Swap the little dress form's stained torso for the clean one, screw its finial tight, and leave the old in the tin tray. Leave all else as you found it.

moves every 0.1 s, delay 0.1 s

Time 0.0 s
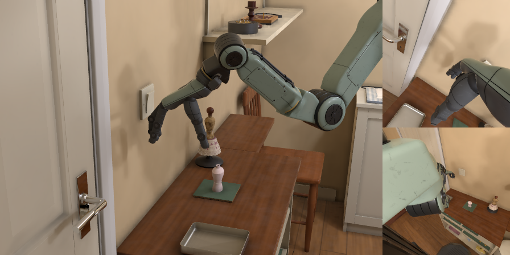C519 R491608544500600500405500530115t519487648i527625649m505626650r484626645e587595571

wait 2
Ri501500500m501500500r500488501
Ri502500500m502500500r500451492
Ri503500500m502500500r502430465
Rm502500500r503442438
Rr503474446
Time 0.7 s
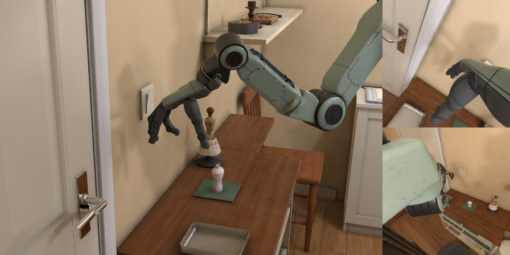C519 R491608544500600500405500530115t519487648i530625649m507626650r484562623e587595571

Rr501495471
hold
hold
R500497500
R500491500e500491500
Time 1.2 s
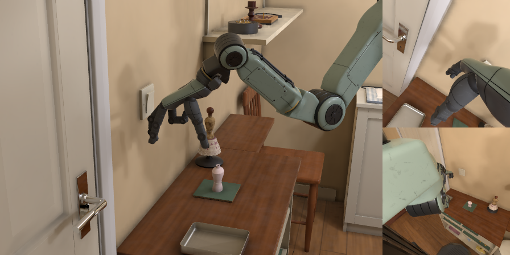C519 R491608544500600500405500530115t519487647i530625649m508626650r487548580e587595571

R500483500e501482500
R500477500e500477500
R501474500e498477499
R500475500e498478499
R500478500e499479500
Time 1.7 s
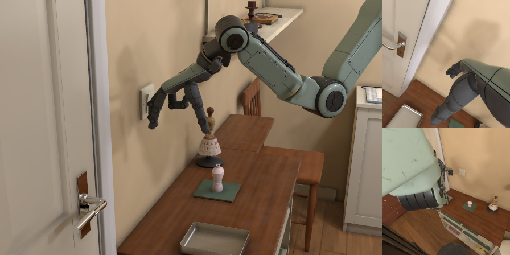C519 R491596544500600500405500530115t519487647i530625649m508626650r487548580e587586571

R500480500e500480500
R500481500e500480500
R500483500e501481501
R500489501e503485501
hold
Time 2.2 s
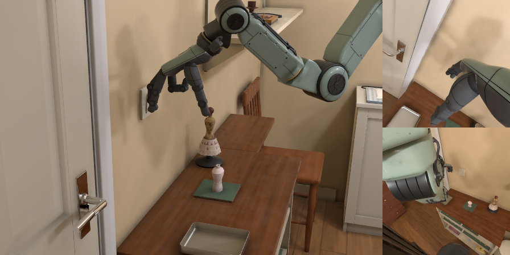C519 R491586544500600500405500530115t519487647i530625649m508626650r487548580e587575571

hold
hold
hold
hold
R505501510500503500500t500503501i500494501m500497500
R509504522500506500500t500506501i500491501m500493500
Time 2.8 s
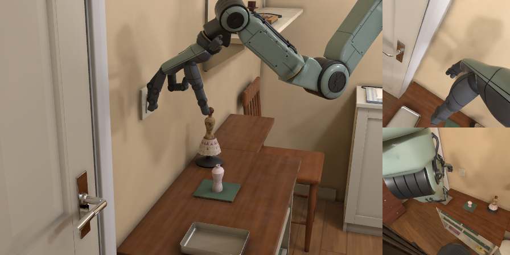C519 R491586544500600500405500530115t519487647i530625649m508626650r487548580e587573571

R513507534500508500500t500509501i500489500m500491500
R516508543500510500500t500510500i500490500m500490500
R518510549500512500500t500510500i500490500m500490500
R519510553500514500500t500510500i500490500m500489500
R519511555500514499500t500511500i500490500m500489500
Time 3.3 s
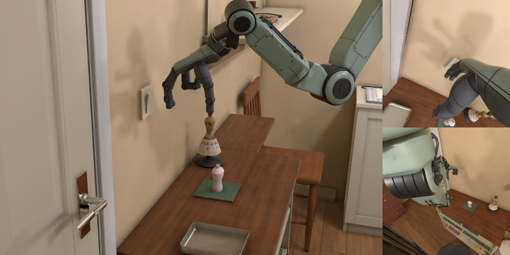C519 R498590563499600500411500545091t520500649i530609650m508613650r487548580e595580579

R517511555501514499500t500511500i500490500m500489500
R515511556501514499500t500511500i500489500m500489500
R515511556501514499500t500510500i500490500m500489500
R514511556501514500500t500510500i500495500m500495500
R512510556501514500500t500502500i500497500m500495500
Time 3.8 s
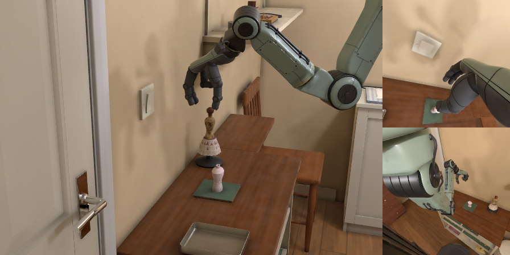C519 R508596594500600499426501567057t520517649i530592650m508595650r487548580e604586590

R511510557501514500500t500502500m500496500
R510511557501514500500t500499500m500499500
R508511557501514500500t500508499i500496499m500497499r500500498
R507511557501513499500t500501500i501500500m500499500r500500499
R506511557501513499500t500502500i500499500
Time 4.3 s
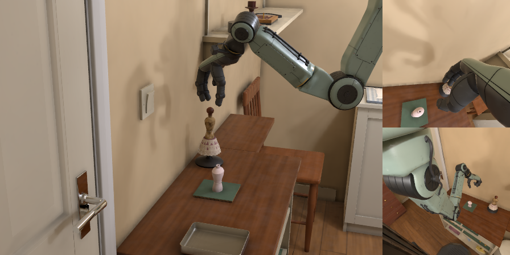C519 R515602625500600499446500584048t520522649i530588650m508590650r487548580e609588599

R504510557501514500500i500502500r500500501
R503510558501514501500i500501500
R502510558501514500500
R501510554501513500500
R500509549501512500500
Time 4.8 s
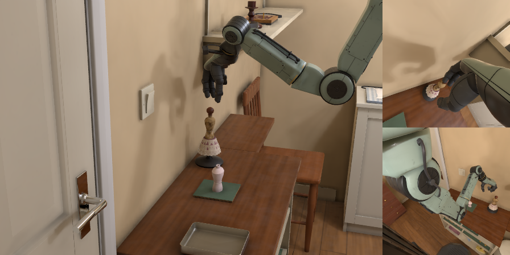C519 R518608657500600499470501595046t520524649i531589650m508589650r487548580e606587609

R500507537501509500500
R499504525501506501500
R499502513
R499500506501501500500
R500500502501501500500
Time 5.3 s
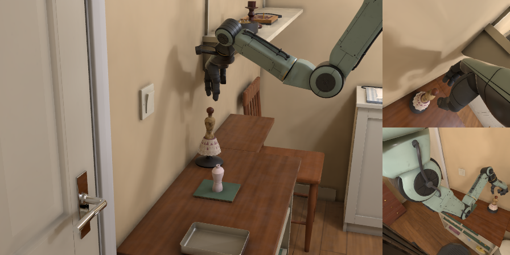C519 R518611675500600499484501599046t520524649i531589650m508589650r487548580e602584615

hold
hold
R496508502
R494517503
R495524503
